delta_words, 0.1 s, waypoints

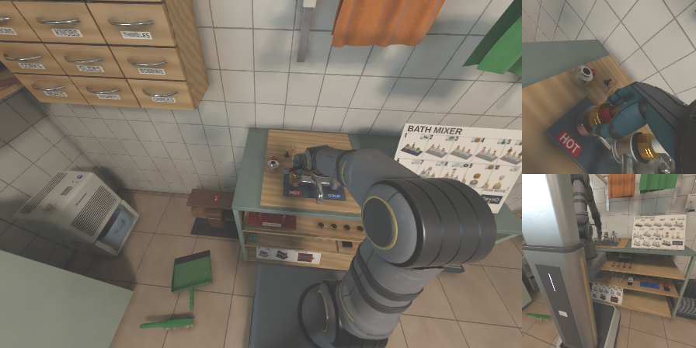R 136 550 459, -1 100 0, -1 0 100, 34, tips 13 16 104, 19 62 105, 4 62 105. Base. Camera 1405, 0 77 63, 100 0 0

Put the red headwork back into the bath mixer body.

R left 2 tipnear 1 cw 21 tipright 1 close 14t503527492i499481495m500492498 B500500500
